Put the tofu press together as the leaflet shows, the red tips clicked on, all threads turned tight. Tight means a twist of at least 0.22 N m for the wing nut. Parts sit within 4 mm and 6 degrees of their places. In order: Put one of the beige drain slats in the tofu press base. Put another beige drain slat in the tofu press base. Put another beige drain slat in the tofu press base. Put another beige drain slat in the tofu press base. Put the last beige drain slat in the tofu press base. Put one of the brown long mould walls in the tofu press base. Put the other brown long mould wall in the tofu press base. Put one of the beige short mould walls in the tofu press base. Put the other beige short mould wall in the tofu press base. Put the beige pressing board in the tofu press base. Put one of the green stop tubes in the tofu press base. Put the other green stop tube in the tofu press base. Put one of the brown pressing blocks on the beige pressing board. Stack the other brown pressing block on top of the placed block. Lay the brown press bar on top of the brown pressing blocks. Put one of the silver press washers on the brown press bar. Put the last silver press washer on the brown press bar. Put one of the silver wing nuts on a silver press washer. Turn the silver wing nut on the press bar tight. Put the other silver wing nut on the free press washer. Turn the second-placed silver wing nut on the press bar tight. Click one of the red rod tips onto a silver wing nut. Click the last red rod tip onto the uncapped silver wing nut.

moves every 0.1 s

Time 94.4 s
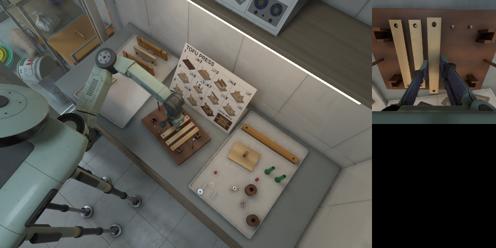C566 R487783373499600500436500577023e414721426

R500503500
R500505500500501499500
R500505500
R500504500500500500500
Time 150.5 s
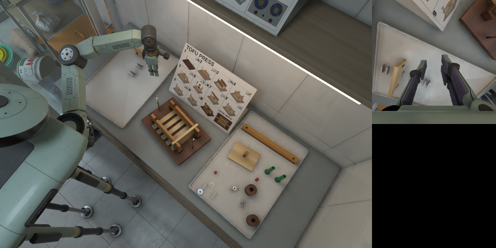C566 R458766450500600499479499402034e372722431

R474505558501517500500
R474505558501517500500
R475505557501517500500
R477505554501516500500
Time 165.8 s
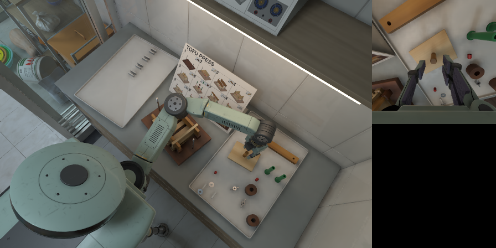C566 R575773338500600500545500411040e491722369

hold
hold
hold
hold
R499506501
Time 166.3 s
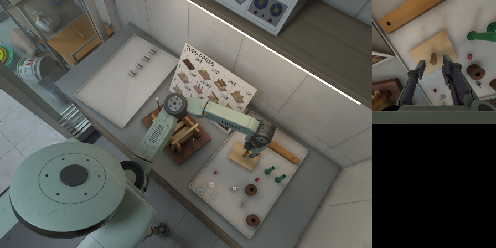C566 R575774338500600500545500411040e491722370

R498513501
R499517500
R500518500
R500517500
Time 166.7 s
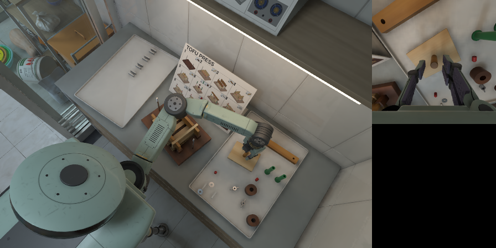C566 R574780338500600500545500411040e490725371

R500514500
R500507500
hold
hold
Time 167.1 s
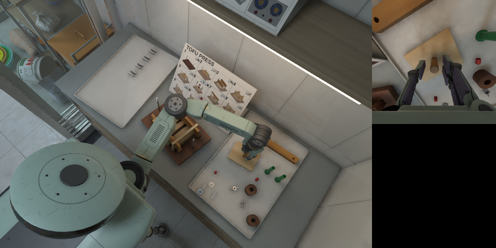C566 R574784338500600500545500411040e490727371

R500500500500500500470
hold
hold
hold
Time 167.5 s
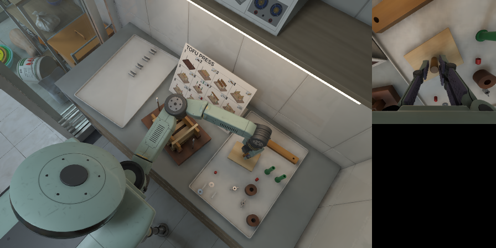C566 R574784338500600500545500411019e490727371

hold
hold
hold
hold
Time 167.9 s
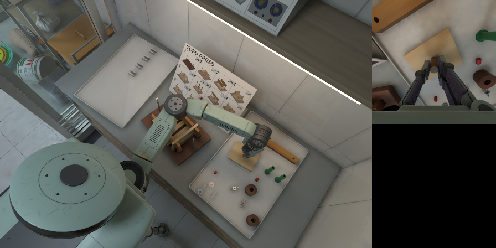C566 R574784338500600500545500411017e490727371

hold
hold
hold
hold
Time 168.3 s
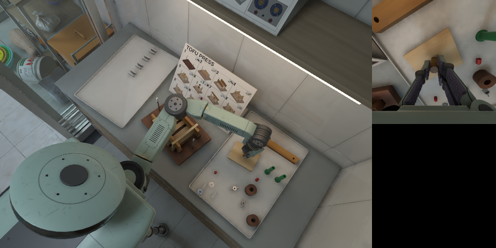C566 R574784338500600500545500411017e490727371

hold
R500491500
R498480502
R490468507500501500500
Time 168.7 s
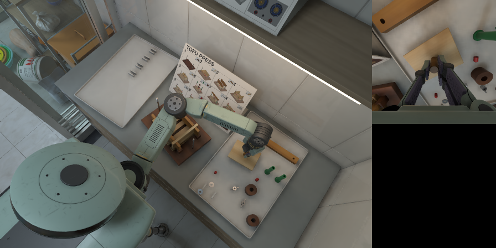C566 R574780338500600500545500411017e490725371

R480462514500503500500
R468466523500504500500
R459472529500505500500e458492516
R454475531500506501500
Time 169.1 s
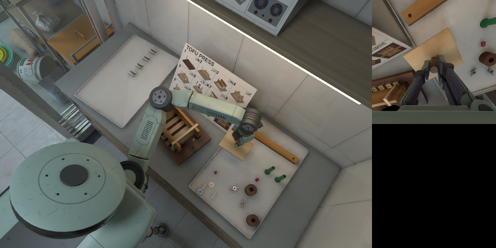C566 R561766347501600501540500408017e476719376

R451475532500507501500
R451476529500507501500
R450476527500506501500
R449476525499505501500
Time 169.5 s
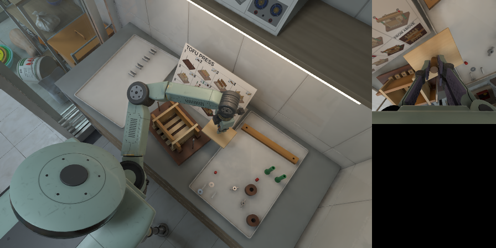C566 R537754361501600501530500405017e454716380

R448475523499505501500
R446475521500506501500e446487493
R446476517500505501500e447486489
R444476513500505501500e449494489
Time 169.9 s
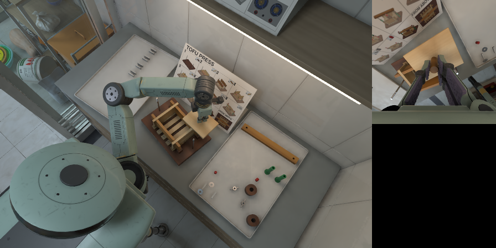C566 R514743369501600500523500403017e431712378

R443479511500505501500e447491483
R443492510500504501500e445496480
R447508508499504501500e446500477
R461526507499503501500e456508482
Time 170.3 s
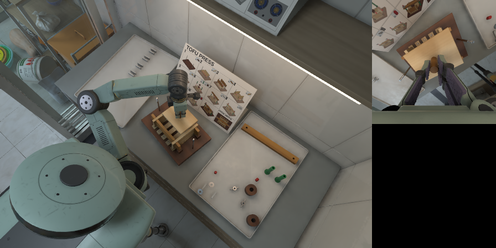C566 R491742373501600500516500401017e408711370

R478537504e473516492
R491535502500501501500e486518500
R498523501
R499511500
